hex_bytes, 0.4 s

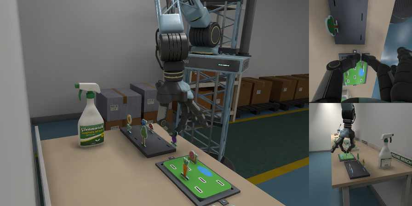R 84 299 729, 10 99 6, 87 -11 48, 0, tips 0 -11 175, 30 109 169, 0 9 177, -30 109 169. Camera 396, 1 27 96, 100 -5 0

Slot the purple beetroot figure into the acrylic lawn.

44B7688247DB8057FEFFF800800800800798837800800800800798837
